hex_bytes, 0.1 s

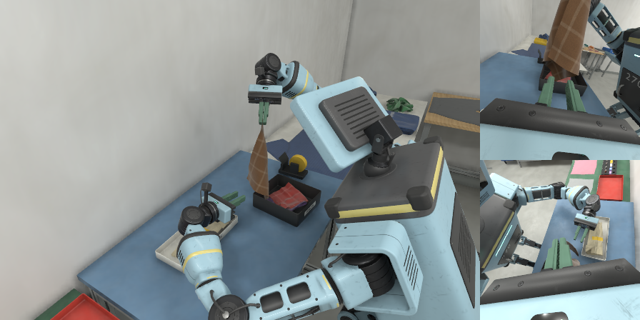R 72 413 968, -11 66 -75, -99 -1 14, 2. L -10 658 882, 68 11 73, 73 0 -68, 24. Base. Camera 821, 0 50 86, 100 1 0

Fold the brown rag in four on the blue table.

800800800800800800FFF800800800800800800C90800800800
